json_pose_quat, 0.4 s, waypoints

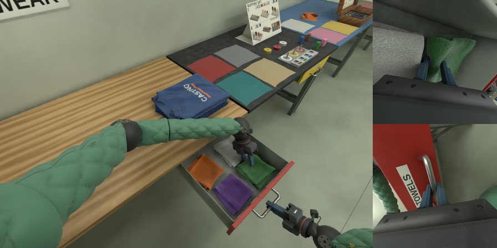R 391 -357 686, 68 57 -47, -36 -30 -88, 12. L 601 -315 681, -39 -32 -86, -66 -55 50, 30. Base. Head 0 48. Camera 139 -7 1493, 66 0 -75, 0 -100 0
{"right": {"position": [0.391, -0.357, 0.686], "rotation": [0.468, -0.776, 0.363, -0.219], "gripper": 0.012}, "left": {"position": [0.601, -0.315, 0.681], "rotation": [0.236, 0.874, -0.409, -0.113], "gripper": 0.030}, "base": [0.000, 0.000, 0.000], "head": [-0.002, 0.839]}

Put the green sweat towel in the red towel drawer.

{"right": {"position": [0.391, -0.358, 0.685], "rotation": [0.467, -0.775, 0.366, -0.217], "gripper": 0.000}, "left": {"position": [0.613, -0.305, 0.696], "rotation": [0.200, 0.883, -0.414, -0.094], "gripper": 0.033}}
